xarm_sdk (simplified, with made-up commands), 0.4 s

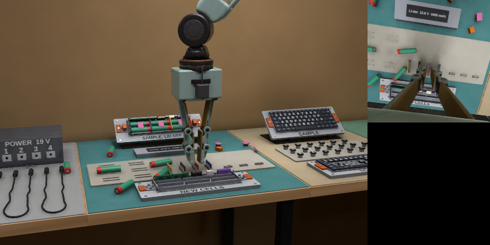R 723 -346 50, 0 0 -100, -100 -1 0, 16. Base. Camera 1064 738 421, -26 -93 -24, -96 27 0
arm.set_servo_cartesian([723.3, -346.5, 49.9, 179.8, -0.2, -89.5])
arm.set_gripper_position(76)
base.move(0.0, 0.0, 0.0)

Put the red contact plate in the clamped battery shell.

arm.set_servo_cartesian([723.5, -346.8, 40.2, 179.9, -0.2, -89.4])
arm.set_gripper_position(74)
base.move(0.1, 0.0, 0.0)
